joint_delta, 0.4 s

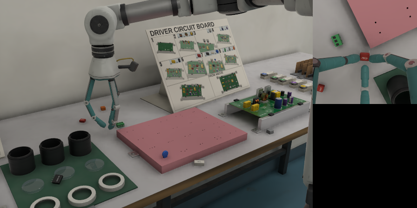R joints 85 46 -95 77 -93 79 113, 601 -251 37, 0 0 -100, -14 99 0, 16, tips 0 -17 199, 12 8 200, -10 6 199. Torso joints 350. Base. Camera 47 425 457, 46 -80 -38, -87 -50 0

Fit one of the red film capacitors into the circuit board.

R503527505548495512708485t500502499i497497499m500500500 B500500500
